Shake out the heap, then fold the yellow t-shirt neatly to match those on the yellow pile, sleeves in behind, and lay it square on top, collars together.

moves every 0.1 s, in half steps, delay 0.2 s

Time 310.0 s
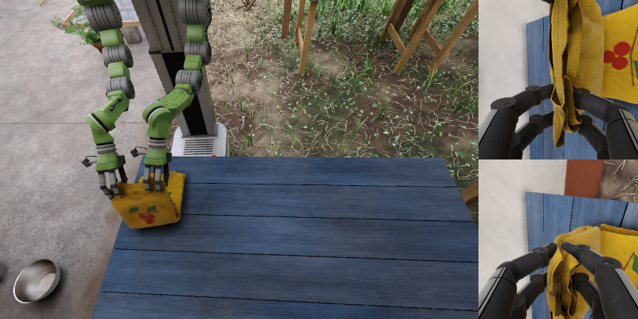C556 R377687342508570429494571570001t518493647i518510648m482512649r482492647e358667459 L414685345487569429502572570003t519511645i518492644m482494643r482513644e434665462

R498516520498500500500 L498516520
R498514520 L498516520498500500500
R498514520498500500500 L498514520
R498514520 L498516520
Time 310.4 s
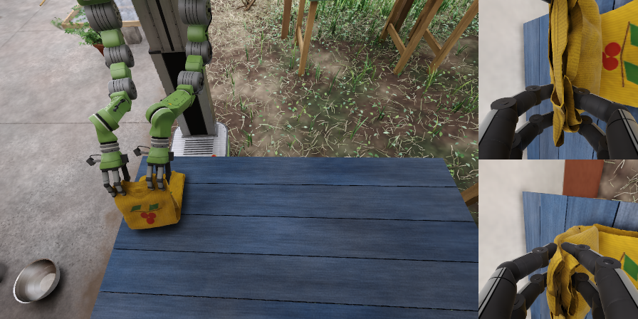C556 R377690346508569428494572569001t518493647i518510648m482512649r482492647e357672463 L413689349487568428501573569003t519511645i518492644m482494643r482513644e434669467

R498516520 L498514520498500500500
R498516518498500500500 L498516520
R498516520 L498516520498500500500m500528483
R498514520 L498514520
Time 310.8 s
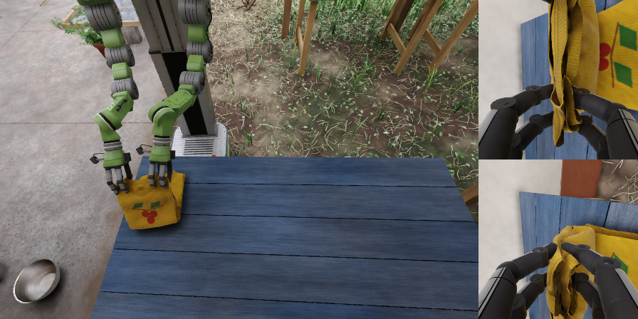C556 R377694350508568427494573568001t518493647i518510648m482512649r482492647e357676467 L413693353487568428502573568003t519511645i518492644m482494643r482513644e435673471

R500514518498500500500 L500514520
R500514518 L500516520498500498500r500469483
R498514520 L500516520
R498514518498498500500 L498514518
